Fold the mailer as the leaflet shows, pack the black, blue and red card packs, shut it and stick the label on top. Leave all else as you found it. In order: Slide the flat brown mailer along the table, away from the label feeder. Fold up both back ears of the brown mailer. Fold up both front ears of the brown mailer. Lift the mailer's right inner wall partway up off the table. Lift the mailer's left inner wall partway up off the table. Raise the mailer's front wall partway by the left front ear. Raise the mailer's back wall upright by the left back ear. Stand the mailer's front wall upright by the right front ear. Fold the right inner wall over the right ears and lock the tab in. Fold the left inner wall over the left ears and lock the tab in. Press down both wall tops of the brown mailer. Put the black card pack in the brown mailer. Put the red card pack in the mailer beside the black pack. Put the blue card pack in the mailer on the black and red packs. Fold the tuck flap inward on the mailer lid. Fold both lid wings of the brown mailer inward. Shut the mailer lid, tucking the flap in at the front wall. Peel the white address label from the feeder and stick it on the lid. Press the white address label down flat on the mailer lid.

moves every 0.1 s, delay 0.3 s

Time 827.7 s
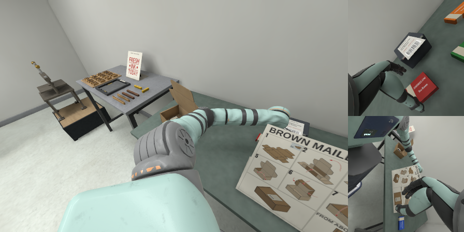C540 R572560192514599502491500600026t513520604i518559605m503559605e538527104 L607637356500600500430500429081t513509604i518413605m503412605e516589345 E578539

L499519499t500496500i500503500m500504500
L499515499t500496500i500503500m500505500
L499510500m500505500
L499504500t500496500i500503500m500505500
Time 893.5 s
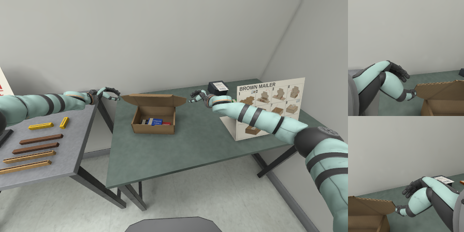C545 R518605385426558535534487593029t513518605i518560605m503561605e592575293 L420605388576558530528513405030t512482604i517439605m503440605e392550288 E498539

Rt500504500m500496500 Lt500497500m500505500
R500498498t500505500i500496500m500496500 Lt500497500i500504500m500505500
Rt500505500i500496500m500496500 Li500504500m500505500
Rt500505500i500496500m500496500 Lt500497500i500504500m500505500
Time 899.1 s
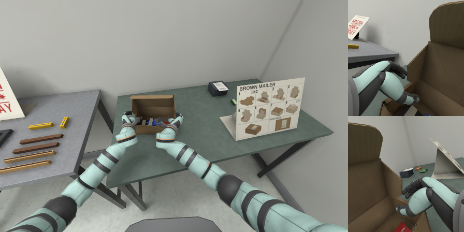C545 R494625369469541586592489539028t512519604i518561606m504560605e542614275 L442625371537542583588511455055t513494604i517427605m504427605e411617260 E498539

R495498479500489492500 L472483482500514500500e450480484
R490501483500487491500 L469481489500517500500e443466490
R488501486500486490500 L471481493499518501500e446457493
R488501489500485490500 L481477496496517504500e454452502
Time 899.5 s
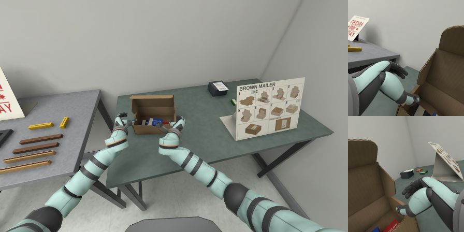C545 R496623362466543584589486543028t512519604i518560606m504560605e547618270 L437622364541542581586511451055t513494604i517427605m504427605e403617254 E498539

R488501491500485490500 L492473499494514508500e464448512
R489501496500486490500 L502472502493512510500e474447519
R489501500500486490500 L507471504492511512500
R488500504500485491500e512484520 L509471505491511513500
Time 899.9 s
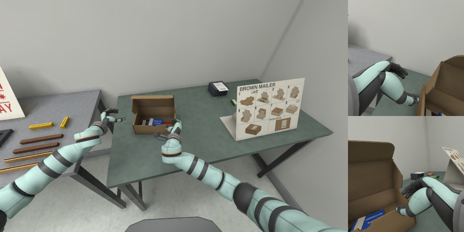C545 R491625356456549575575474561028t512519604i518560606m504560605e556619271 L427614361559545567570512430055t513494604i517427605m504427605e381600251 E498539

R488500507500485491500 L510472504491511512500
R488500508500485490500 L510472504492510512500
R488500507500485490500 L510471504492510512500
R492500504499490493500 L513472505491510512500
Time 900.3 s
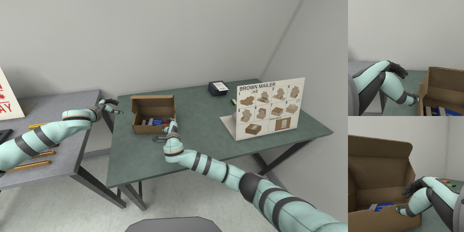C545 R484626356448557563552462577028t512519604i518560606m504560605e561614277 L429601362559565548553514416055t513494604i517427605m504427605e372577260 E498539

R498498501 L516475506491510513500
R501497500500499500500 L522480507491511513500
L529485508491511512500
R501499499 L537491510492510512500
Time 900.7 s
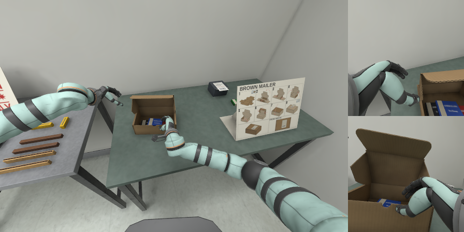C545 R479627358445564554533457584028t512519604i518560606m504560605e563607284 L433591364553578532539511409055t513494604i517427605m504427605e374560268 E498539

L543495511492510512500
L546498512492510512500
L547499512492510512500
L544499510493509512500
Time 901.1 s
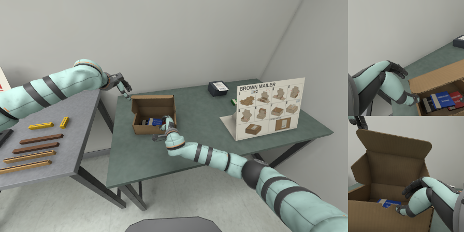C545 R479627358445564554532457584028t512519604i518560606m504560605e564607284 L444586368540591513522505402055t513494604i517427605m504427605e384554281 E498539

L538499509494508510500
L525498505496505506500
hold
L500498499501500501500
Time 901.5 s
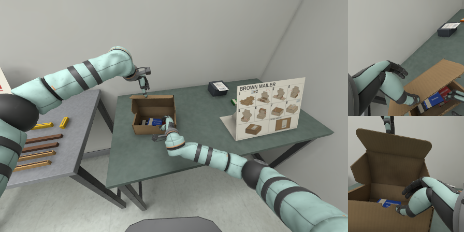C545 R479627358445564554533457584028t512519604i518560606m504560605e563607284 L463586372523597496506494400055t513494604i517427605m504427605e404550295 E498539

hold
hold
R501504500 L501500503
R501513501e498499501 L501502510
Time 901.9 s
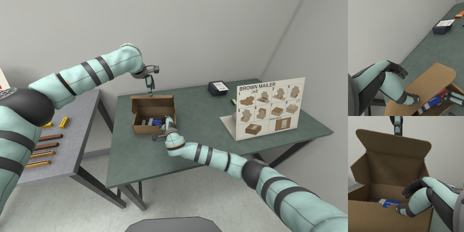C545 R479627358445564554533457584028t512519604i518560606m504560605e563607284 L469586374517598491502491400055t513494604i517427605m504427605e412549299 E498539

R501517500 L500504508
R501515498 L500507499
R500509495 L500510491
R500503493 L500511486
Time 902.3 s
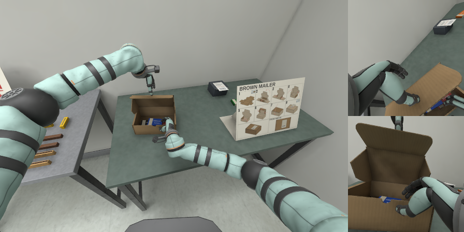C545 R479631359445564554533457584028t512519604i518560606m504560605e563607284 L469587377517598492502491400055t513494604i517427605m504427605e414549300 E498539

R501500494 L500513486
L500514488
L501514492
L501514496t500501501
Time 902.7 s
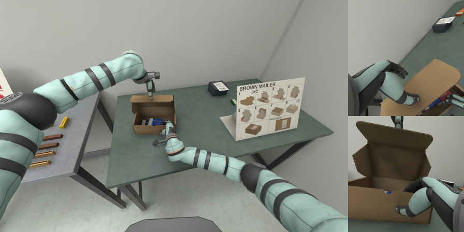C545 R479635357445564554533457584028t512519604i518560606m504560605e562609282 L469592374517598492502491400055t513494604i517427605m504427605e412552299 E498539

L500513499
L500512501
L500511504501500500500t500501500
L500511506503500500500t500492500i500506500m500503499
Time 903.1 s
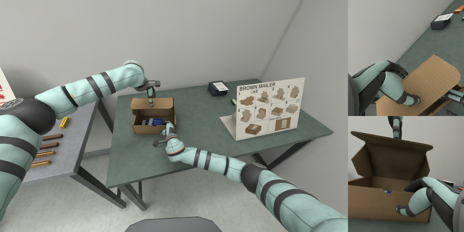C545 R479635357445564554533457584028t512519604i518560606m504560605e563609282 L470598371517598492502491400057t513496604i517427605m504427605e410555298 E498539

L500508504508500500500
L500504502513499500500m500502500e491505496
L500501501516499501500i500502500
L500501500516500501500t500492500i500503500m500502500
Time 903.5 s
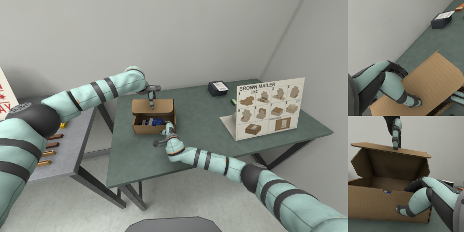C545 R479635357445564554533457584028t512519604i518560606m504560605e562609282 L469604373517598495502495400059t513499605i517429605m504428605e411559298 E498539

L500501500516501500500m500502500
L500500501516500500500
L500502503508500500500t500494500
Ri500499499 L500506506497500500500t500499500i500496500m500498500
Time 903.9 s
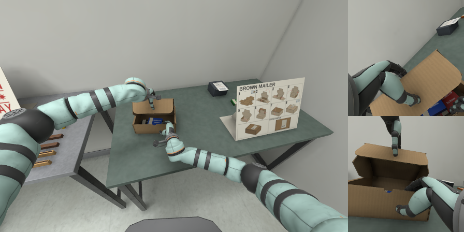C545 R479635357445564554533457584028t512519604i518560606m504560605e563609283 L469605375516597517503517402052t513495605i518432605m504429605e406561296 E498539

L500508509491500500500t499500500i500494500m500496500
Ri499498499 L501509509489500500500t499501500
Rm499500500 L501506505492500500500
L500501502
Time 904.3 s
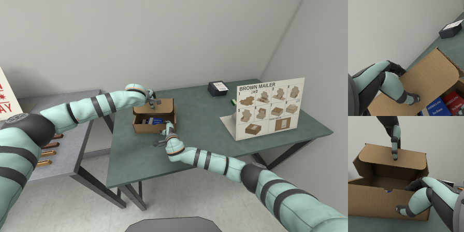C545 R479635357445564554533457584029t512519604i518561606m504560605e563609283 L469607376516596524503524403050t513494604i518433605m504430605e405564295 E498539

hold
L500499499t499496500
Ri500498500
Rm501500500 L500502497504500500500t499495500
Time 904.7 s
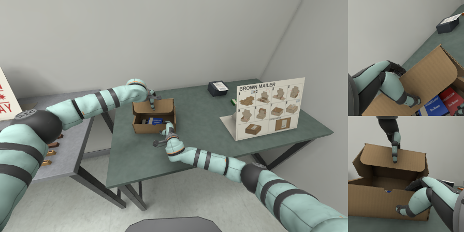C545 R479635357445564553533457584028t512519604i517560605m503560606e562609282 L469610379517598512502512401058t513497604i518427605m504427605e409563297 E498539

L500504495509500500500
L500505493511500500500t499495500
L500506492512500500500t500495501
L500509493512500501500t500495501
Ri501498501 L501513493511500501500e496518493
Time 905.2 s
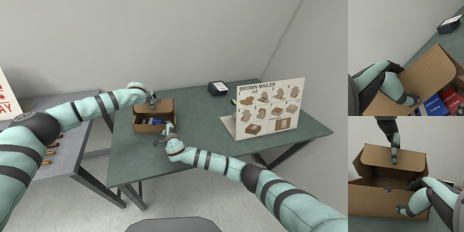C545 R479635357445564553533457584028t512519604i517560605m503560606e562609282 L469611378517597516502516401057t513496604i518427605m504427605e407565296 E498539

L501516493512500500500m500501500e497520492
L501517493513500500500
L501517492514500500500m500502501
Ri499497499 L501517492515500500500i500501501
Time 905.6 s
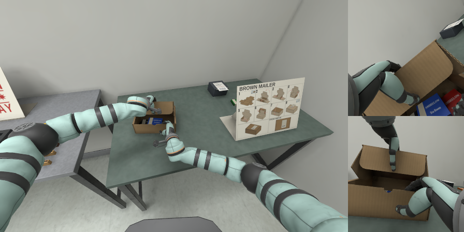C545 R479635357445564553532457584028t512519604i518560605m504560606e563609283 L469615375516593534502534406055t513494605i518427605m504426605e404572293 E498539

L501512495511500500500
L500505498t500498500m499503500
L500501499m499504500
Ri500498499
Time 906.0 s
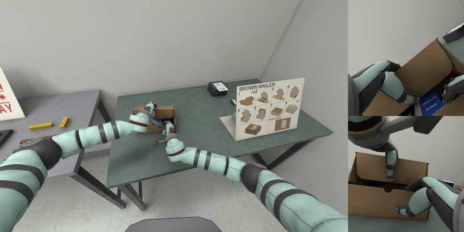C545 R479635357445564553533457584028t512519604i518560606m504560606e562609283 L469622373515584553502553415056t513494605i518426605m504425605e403584288 E498539

Li500503500m500505500
Lt500500499i500501500m500503500
R500495500 L501499499499500500500m500502500
R500490500 L502498497498500500500t500500499i500500499
R501487499 L502498496496500500500t500499500
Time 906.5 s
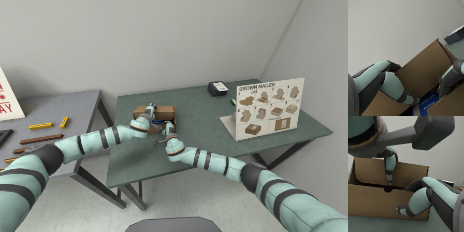C545 R479635357445564553533457584028t512519604i518559605m504560606e562609283 L469623373515581556502556417056t513494605i518426606m503425606e403586287 E498539

R503486496 L501498497494501500500
R508487489i500501500 L501498497490500499500t500498501
R513488482e518502495 L501498496486500499500i500501501
R519490481 L501498495484500500500e501479510
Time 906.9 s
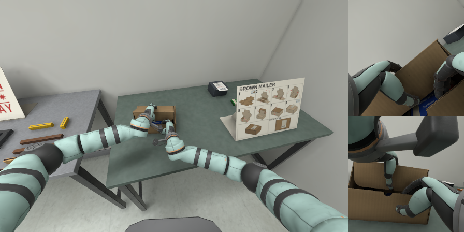C545 R479632357445564553533457584027t512519604i518558605m504560606e563608283 L470623372515583553502554416061t512497604i518424605m503423606e403585287 E498539

R524492484 L501498494483500500500m501506500e503477511
R525492488 L501499494482500500500t501495500i500504500m501503499
R524494492 L501501494481500499500t501492500i500506500
R516496495 L501503495481500499500m500504500
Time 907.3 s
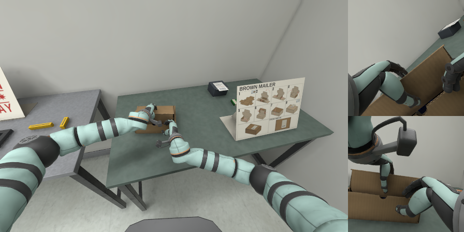C545 R485627351445564554533457584028t512519604i518559605m504561606e571609280 L470623370516592537502537407064t512499604i518424605m503422606e403578290 E498539

L500505496481500500500t500493500i500505500m500506500
L500507498483500500500t500492500i500505500m500508500
L500507499485500499500t500491500i500505500m500509500
L500505499489500499500t500503500i500497500
